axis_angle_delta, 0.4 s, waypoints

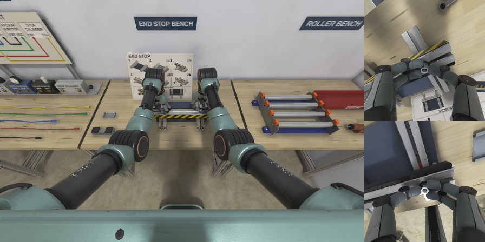R 632 -107 965, 0 0 -100, -25 -97 0, 8, tips 0 -14 130, 12 12 131, -12 10 130. L 631 113 965, 1 0 -100, 51 86 0, 7, tips 0 14 130, 12 -10 131, -12 -11 131. Base. Head 0 54. Camera 127 0 1572, 58 0 -81, 0 -100 0

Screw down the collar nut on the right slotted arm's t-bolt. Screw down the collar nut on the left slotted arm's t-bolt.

right position: 0.1 0.1 0.0; rotation: 0.00 0.00 -1.00 46.3; gripper: 0.0; thumb: 0.0 0.8 -0.4; index: 0.0 -0.6 -0.3; middle: 0.0 -0.4 -0.2
left position: 0.1 0.0 0.0; rotation: 0.01 0.00 -1.00 46.4; gripper: 0.0; thumb: 0.0 -0.6 -0.4; index: 0.0 0.4 -0.3; middle: 0.0 0.7 -0.3
base: 0.0 0.0 0.0
head: -0.1 -0.1
